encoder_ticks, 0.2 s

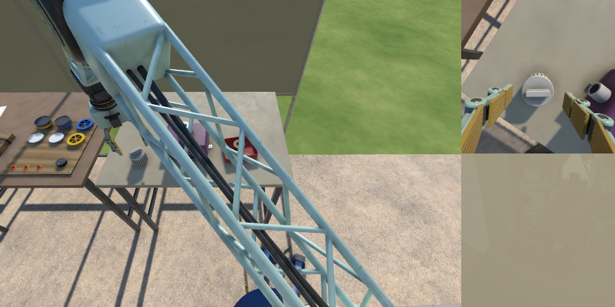R joints -63 59 74 0 47 -165, 466 849 110, 0 0 -100, 74 -67 0, 100. Torso joints 230. Base. Camera 50 235 832, 57 20 -79, 34 -94 0
1332,2719,2888,2044,2587,173,100,230,0,0,2048

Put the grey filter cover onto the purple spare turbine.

1332,2724,2888,2044,2582,173,97,230,0,0,2048
